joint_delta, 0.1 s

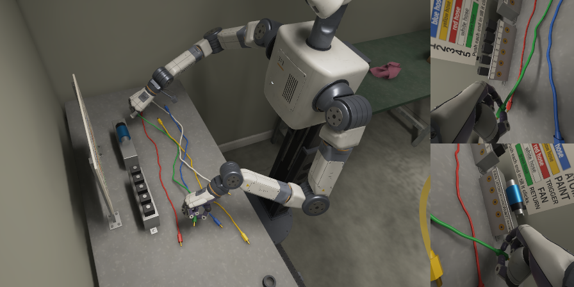R joints 21 58 -39 94 36 -34 -5, 586 -386 56, 31 -32 -90, 82 57 8, 3, tips 17 33 107, 19 57 108, 7 45 62, -10 43 56, -22 41 51. L joints 5 15 -21 113 -7 -72 -13, 523 201 69, 24 45 -86, -88 48 1, 3, tips 18 -33 107, 18 -58 107, 6 -45 63, -10 -43 56, -22 -42 50. Torso joints 832. Base. Camera 716 612 1026, -32 -56 -76, -91 40 9

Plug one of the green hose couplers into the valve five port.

R552556436511718519350497t502518489i503482486m500500500r500499500l500500500 L528513495504622486446497t501490494i502508496m500499499r500500500l500500500 B500500500
